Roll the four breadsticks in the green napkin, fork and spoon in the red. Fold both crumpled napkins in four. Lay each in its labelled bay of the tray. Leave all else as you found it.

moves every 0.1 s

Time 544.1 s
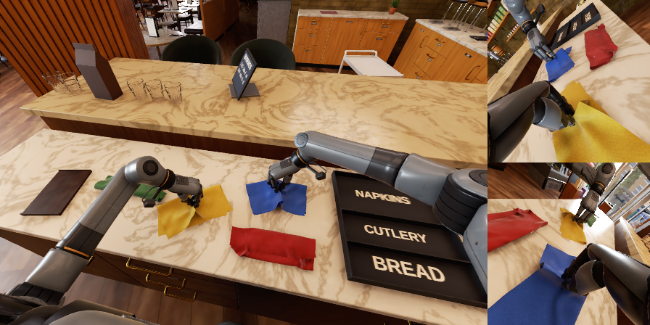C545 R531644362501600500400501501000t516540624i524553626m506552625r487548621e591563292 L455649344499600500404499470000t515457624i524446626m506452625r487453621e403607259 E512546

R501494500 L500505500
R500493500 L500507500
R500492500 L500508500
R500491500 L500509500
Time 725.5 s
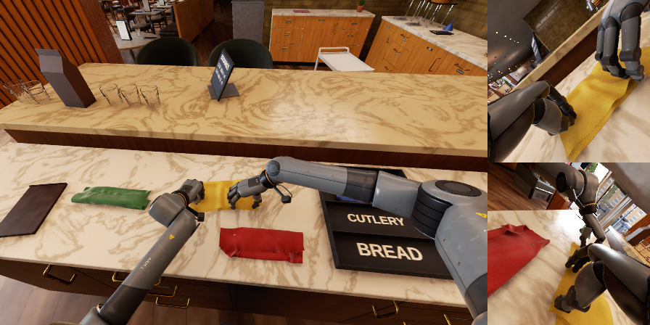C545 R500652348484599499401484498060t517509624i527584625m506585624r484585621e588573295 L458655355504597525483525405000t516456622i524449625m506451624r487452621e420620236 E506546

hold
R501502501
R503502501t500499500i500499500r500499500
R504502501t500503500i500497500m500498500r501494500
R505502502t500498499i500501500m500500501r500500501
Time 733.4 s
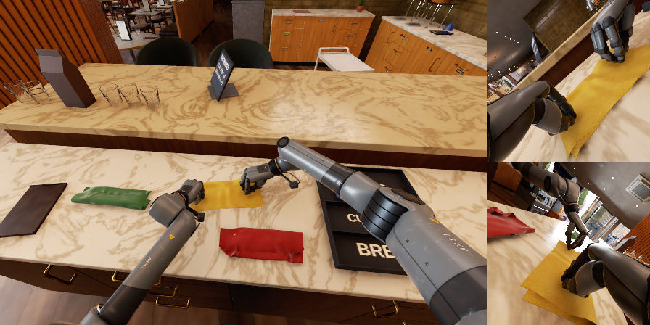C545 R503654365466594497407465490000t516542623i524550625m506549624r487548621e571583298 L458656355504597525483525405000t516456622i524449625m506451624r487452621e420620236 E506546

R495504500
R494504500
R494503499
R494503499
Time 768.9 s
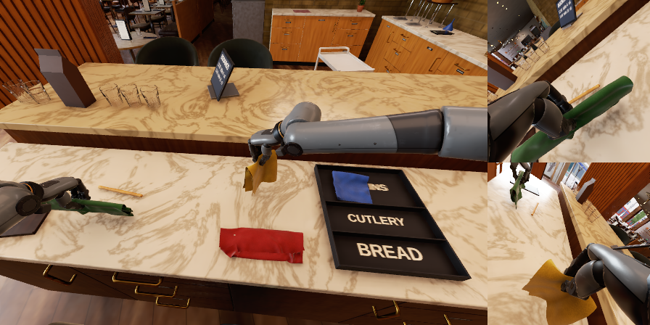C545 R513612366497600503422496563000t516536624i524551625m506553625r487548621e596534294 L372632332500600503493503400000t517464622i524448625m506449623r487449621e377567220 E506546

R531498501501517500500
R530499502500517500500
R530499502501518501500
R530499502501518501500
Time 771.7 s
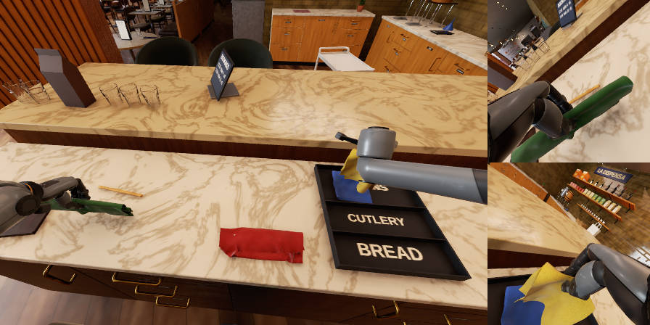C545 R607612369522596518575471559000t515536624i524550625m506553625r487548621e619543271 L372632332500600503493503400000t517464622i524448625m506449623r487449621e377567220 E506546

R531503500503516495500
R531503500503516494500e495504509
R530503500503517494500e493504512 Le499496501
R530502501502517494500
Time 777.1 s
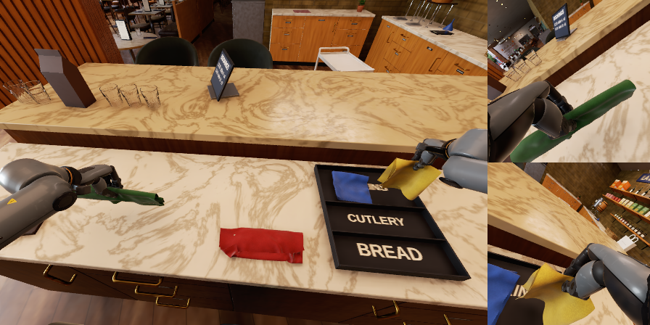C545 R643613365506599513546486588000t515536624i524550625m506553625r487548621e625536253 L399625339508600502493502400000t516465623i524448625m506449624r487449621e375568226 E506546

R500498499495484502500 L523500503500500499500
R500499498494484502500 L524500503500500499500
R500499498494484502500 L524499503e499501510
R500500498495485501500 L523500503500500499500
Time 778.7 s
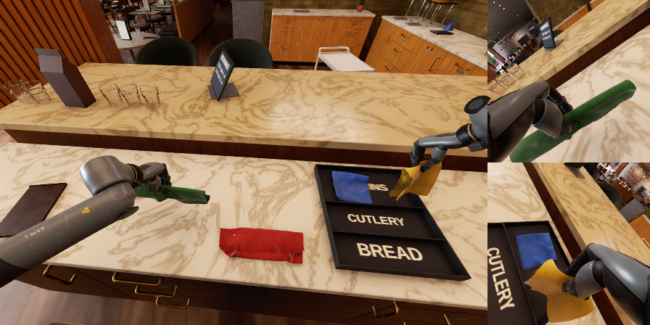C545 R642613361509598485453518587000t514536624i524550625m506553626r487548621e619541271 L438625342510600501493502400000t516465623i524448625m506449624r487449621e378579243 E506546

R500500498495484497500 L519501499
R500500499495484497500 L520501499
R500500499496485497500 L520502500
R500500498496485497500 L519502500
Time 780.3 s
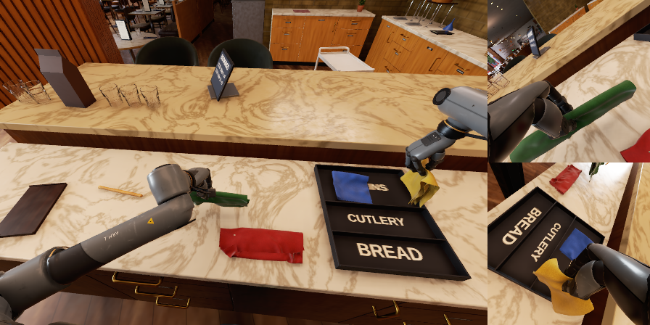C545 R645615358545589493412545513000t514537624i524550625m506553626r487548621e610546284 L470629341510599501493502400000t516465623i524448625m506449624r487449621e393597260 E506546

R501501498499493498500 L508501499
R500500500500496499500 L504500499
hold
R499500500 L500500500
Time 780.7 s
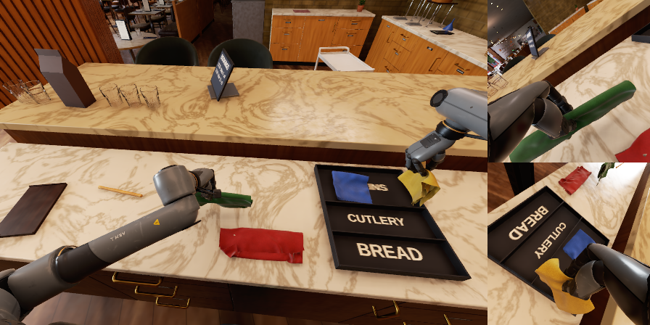C545 R645615358547588496412548506000t514537624i524550625m506553626r487548621e610546283 L473629341510599501493502400000t516465623i524448625m506449624r487449621e394598262 E506546

hold
hold
hold
hold
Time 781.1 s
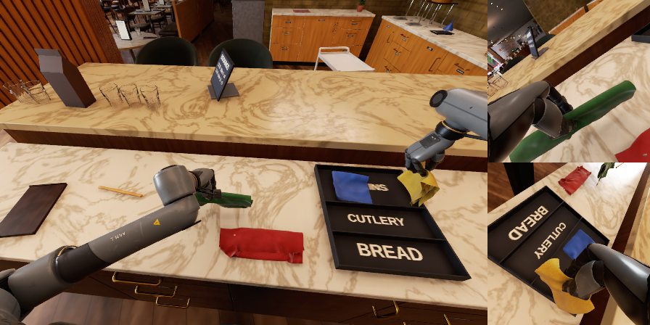C545 R645616358547588496412548507000t514537624i524550625m506553626r487548621e610546283 L473629341510599501493502400000t516465623i524448625m506449624r487449621e394598262 E506546

hold
hold
hold
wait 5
L500501500
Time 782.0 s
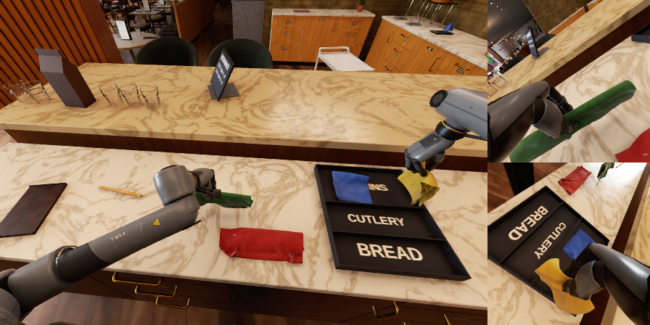C545 R645616358547588496412548507000t514537624i524550625m506553626r487548621e610546283 L473629341510599501493502400000t516465623i524448625m506449624r487449621e394598262 E506546

L500504501
L500507502
L500508503e500499502
L500509504
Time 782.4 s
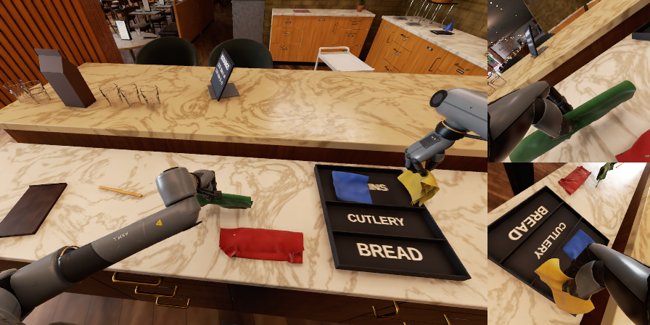C545 R645616358547588496412547507000t514537624i524550625m506553626r487548621e610546283 L473632342510599501493502400000t516465623i524448625m506449624r487449621e394598262 E506546

L500509506
L500510506
L501510506
L501510507
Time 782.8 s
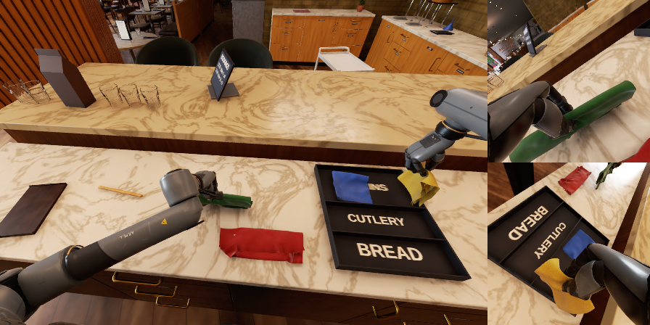C545 R645615358547588496412548507000t514537624i524550625m506553626r487548621e610546283 L473637345510599501493502400000t516465623i524448625m506449624r487449621e396599262 E506546

L501510508
L501509510500500501500
L501509512
L501509513501499501500
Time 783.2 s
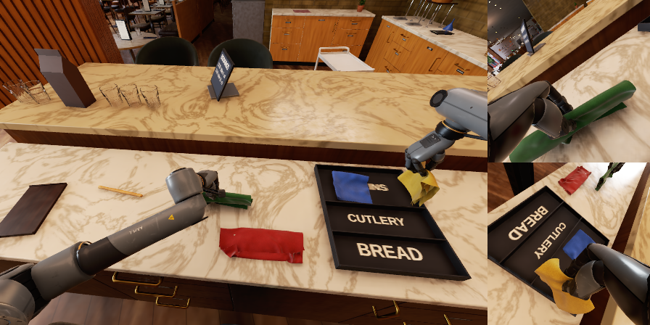C545 R645615358547588496412548507000t514537624i524550625m506553626r487548621e610546283 L473641350509600501493502400000t516465623i524448625m506449624r487449621e398601265 E506546

L501509513501499502500
L502509512501500502500
L502509511500500502500
L501508509500500502500
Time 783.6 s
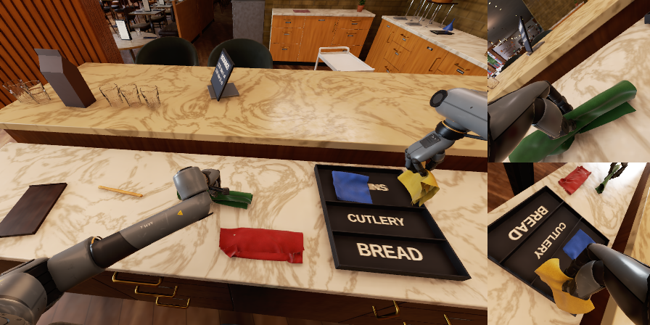C545 R645615358547588496412548507000t514537624i524550625m506553626r487548621e610546283 L474645355506600502493502400000t516465623i524448625m506449624r487449621e401602268 E506546

L500507507
L500508505500500502500
L500508505
L501507504501500502500
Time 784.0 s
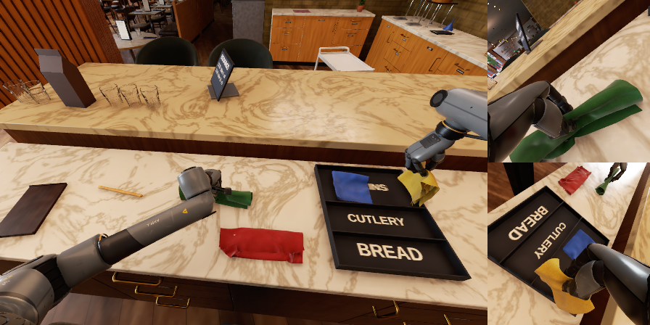C545 R645615358547588496412548507000t514537624i524550625m506553626r487548621e610546283 L474649357503600502493502400000t516465623i524448625m506449624r487449621e403603270 E506546

L501506503501500502500
L500506503
L500506502500500501500
L500505501
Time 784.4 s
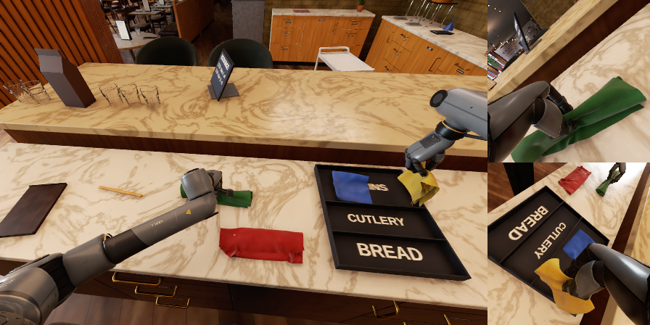C545 R645615358547588496412548507000t514537624i524550625m506553626r487548621e610546283 L474651358501600502493502400000t516465623i524448625m506449624r487449621e405603271 E506546

L500503500500500501500
hold
hold
hold
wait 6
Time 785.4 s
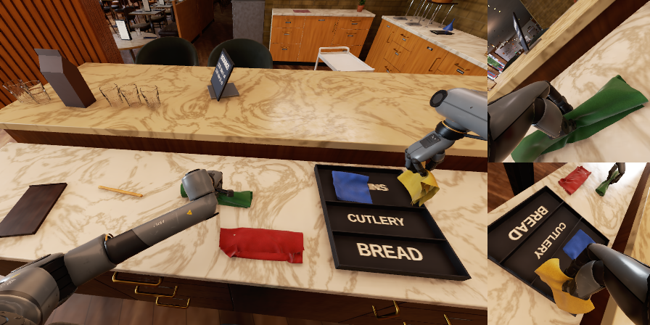C545 R645615358547588496412547507000t514537624i524550625m506553626r487548621e610546283 L474652358500600502493502400000t516465623i524448625m506449624r487449621e405604271 E506546

hold
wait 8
L500500499
L500500498
L499500497
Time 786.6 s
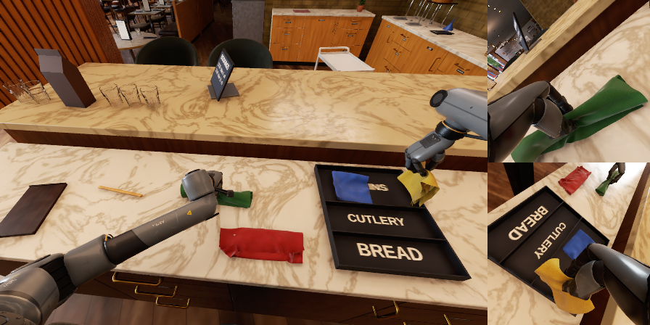C545 R645615358547588496412547507000t514537624i524550625m506553626r487548621e610546283 L474652358500600502493502400000t516465623i524448625m506449624r487449621e405604271 E506546

L499500496
L499500495
L500500496
L500500497
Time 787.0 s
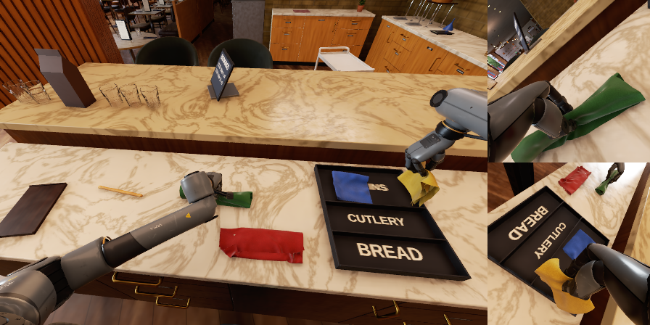C545 R645615358547588496412547507000t514537624i524550625m506553626r487548621e610546283 L474652356500600502493502400000t516465623i524448625m506449624r487449621e404604270 E506546

L500501497
hold
hold
hold
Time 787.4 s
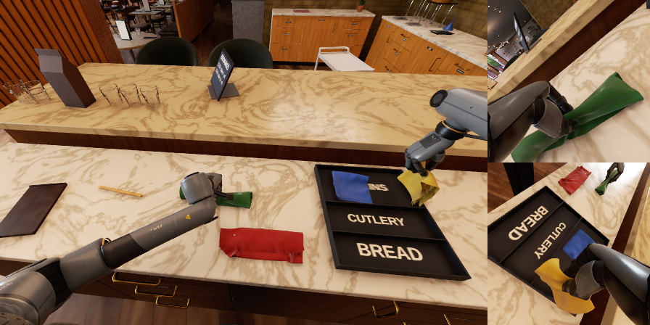C545 R645615358547588496412547507000t514537624i524550625m506553626r487548621e610546283 L474652356501600502493502400000t516465623i524448625m506449624r487449621e404604269 E506546

hold
hold
Lt502497499i500501499m500495501r500495500
Lt501506500i501489500m500488501r499490500
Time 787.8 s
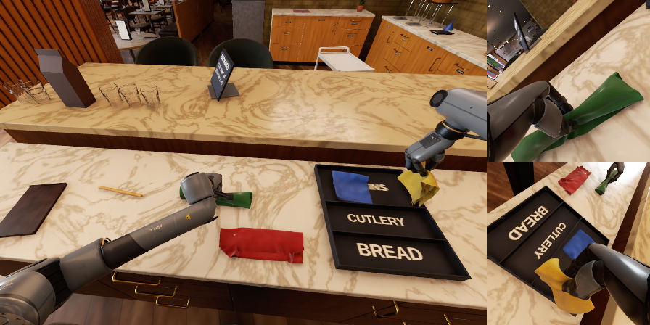C545 R645615358547588496412547507000t514537624i524550625m506553626r487548621e610546283 L474652356501600502493502400001t516465623i524448625m506448624r487448621e404604269 E506546

Lt501513500i502483500m500483500r498480500
Lt500514500i502482500m500488499
Lt500509500i502483499m500489500r499488500
Li501491499
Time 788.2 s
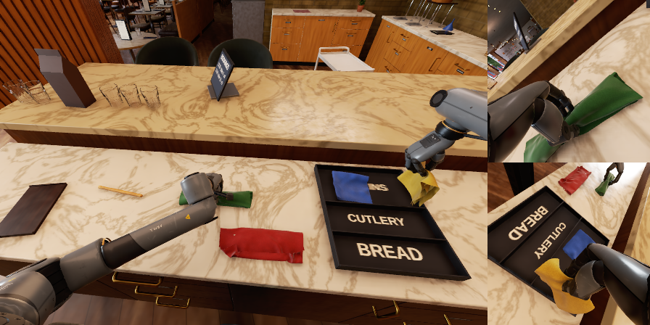C545 R645615358547588496412548507000t514537624i524550625m506553626r487548621e610546283 L474652356500600502493502400031t517478623i526429625m506432624r485429621e404604269 E506546

Li500498500
hold
hold
hold
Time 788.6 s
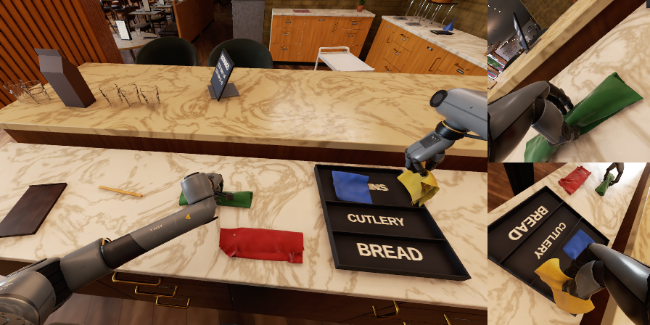C545 R645615358547588496412547507000t514537624i524550625m506553626r487548621e610546283 L474652356500600502493502400035t517479623i526427625m506428624r485427621e404604269 E506546

Li500501500
hold
L500499500
L500495500
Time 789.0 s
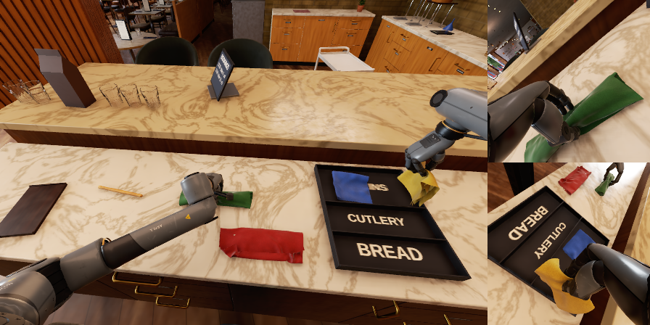C545 R645615358547588496412547507000t514537624i524550625m506553626r487548621e610546283 L474652356500600502493502400035t517479623i526428625m506428624r485427621e404604269 E506546

L499491500e497495504
L499487500
L499483499
L499482499
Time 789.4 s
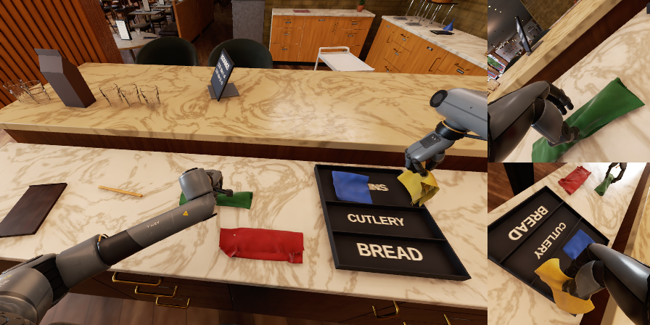C545 R645615358547588496412548507000t514537624i524550625m506553626r487548621e610546283 L474646356501600502493503400034t517479623i526428625m506428624r485427621e403602270 E506546

L498483499
L497484500
L495485500
L489487500
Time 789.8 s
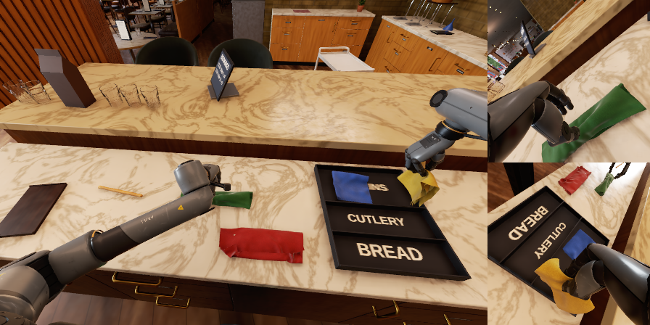C545 R645616358547588496412547507000t514537624i524550625m506553626r487548621e610546283 L472640355500600502493502400034t517479623i526428625m506428624r485427621e401600271 E506546

L482488501500501501500
L473489501
L465489502500502500500
L459490502e474478484
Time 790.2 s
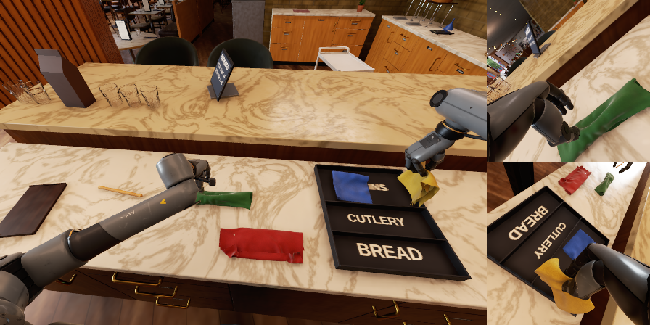C545 R645616358547588496412547507000t514537624i524550625m506553626r487548621e610546283 L461635356500600502491502400034t517479623i526428625m506428624r485427621e394595267 E506546

L457492503500502500500e474475483
L457494503500502500500
L459496503500502500500
L462498503
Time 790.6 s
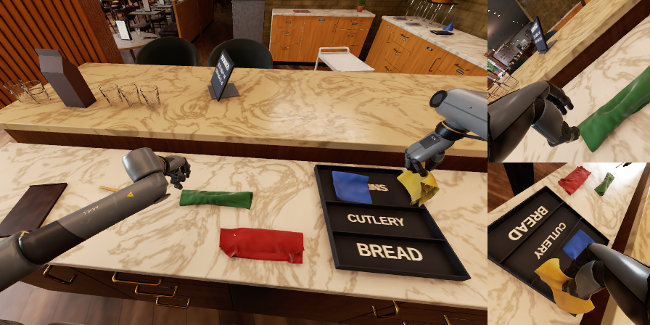C545 R645616358547588496412547507000t514537624i524550625m506553626r487548621e610546283 L443632357500600502488502401034t517479623i526428625m506428624r485427621e384585260 E506546

L465499503500501500500
L465500503500502500500
L465501503
L465501503500501500500
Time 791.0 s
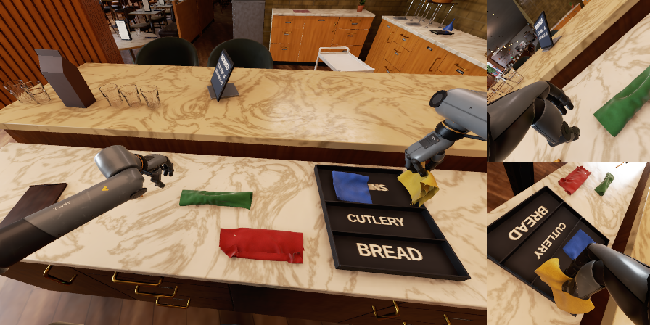C545 R645616358547588496412547507000t514537624i524550625m506553626r487548621e610546283 L428632358501600503486503401034t517479623i526428625m506428624r485427621e379578254 E506546

L465501503500501500500
L465502503500501501500
L466503503499501501500
L467503503
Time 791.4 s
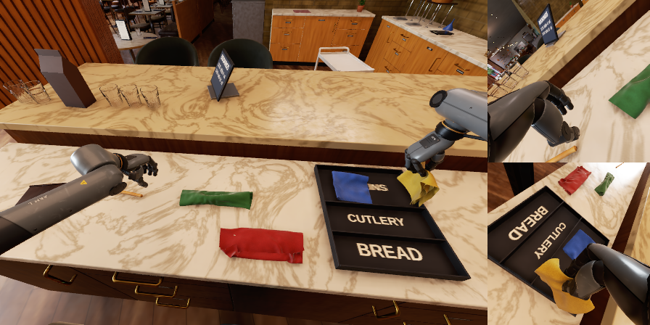C545 R645616358547588496412547507000t514537624i524550625m506553626r487548621e610546283 L414633359500600502484502401034t517479623i526428625m506428624r485427621e376571251 E506546

L470504503500501500500
L477503502
L485502501
L492501500
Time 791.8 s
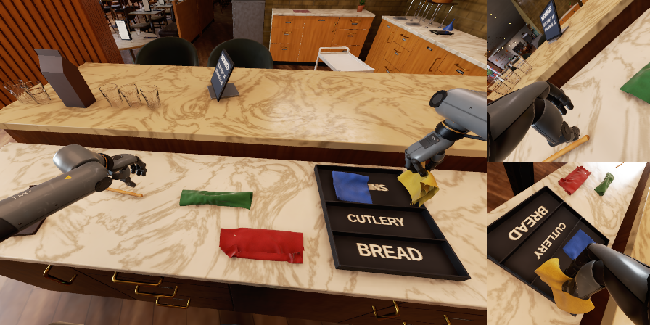C545 R645616358547588496412548507000t514537624i524550625m506553626r487548621e610546283 L402635360500600502483502401034t517479623i526428625m506428624r485427621e375568250 E506546

hold
hold
hold
hold
B501500500
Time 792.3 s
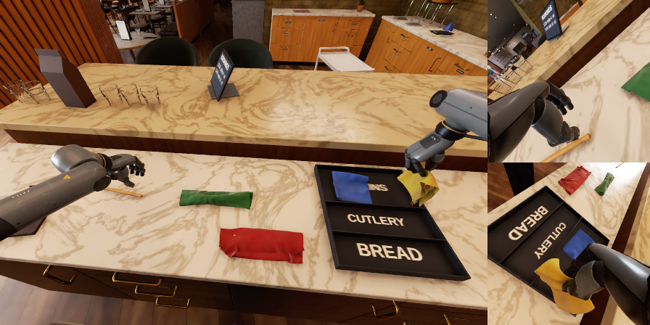C545 R645616358547588496412548507000t514537624i524550625m506553626r487548621e610546283 L402635360500600502483502401034t517479623i526428625m506428624r485427621e375567250 E506546

B509500500
B521500500
B527500499
B521500499
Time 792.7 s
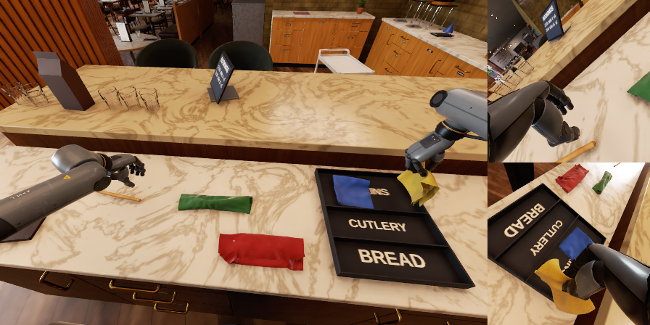C545 R645615358547588497412548507000t514537624i524550625m506553626r487548621e610546284 L402634361500600502483502401034t517479623i526428625m506428624r485427621e375567251 E506546

hold
hold
hold
hold
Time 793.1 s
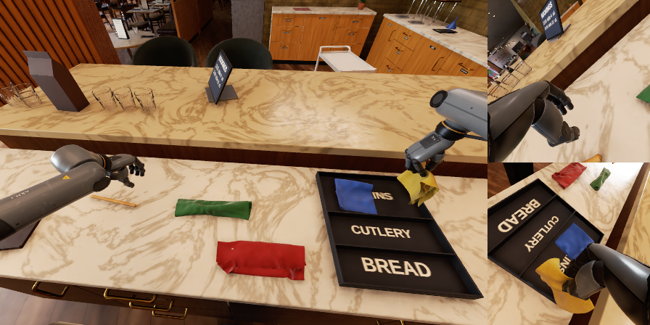C546 R645616357547588496412548506000t514537624i524550625m506553626r487548621e610545281 L401635359500600502483502401034t517479623i526428625m506428624r485427621e375567248 E506546

hold
hold
L501504507
hold
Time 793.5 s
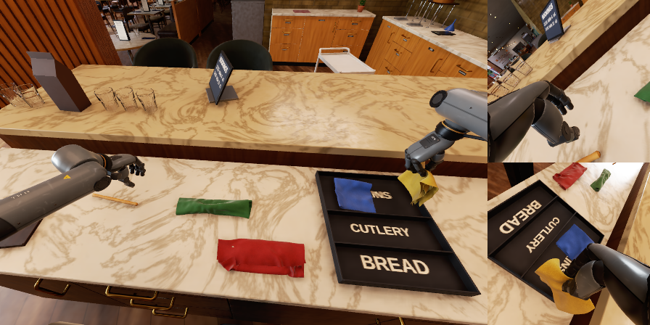C545 R645616358547588496412547506000t514537624i524550625m506553626r487548621e610546282 L402635360500600502483502401034t517479623i526428625m506428624r485427621e375567249 E506546

hold
hold
hold
hold
